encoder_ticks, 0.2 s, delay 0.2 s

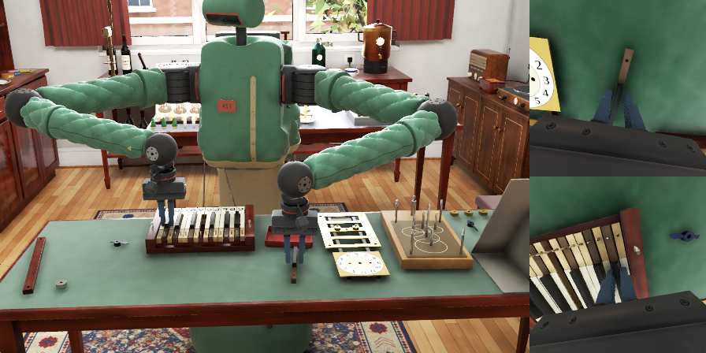R joints 91 45 -99 118 87 -82 -115, 670 -132 857, 0 1 -100, 14 -99 -1, 11. L joints 88 46 -97 100 -93 82 55, 801 228 829, 0 0 -100, 2 -100 0, 22. Torso joints 577. Base. Camera 2026 288 1490, -93 -10 -34, -10 99 -1
3089,2556,926,3387,3039,1113,743,11,3051,2573,948,3185,990,2981,2678,22,577,0,0,2048

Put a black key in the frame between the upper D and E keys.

3089,2556,926,3386,3039,1112,742,0,3046,2572,947,3183,987,2977,2678,22,577,0,0,2048
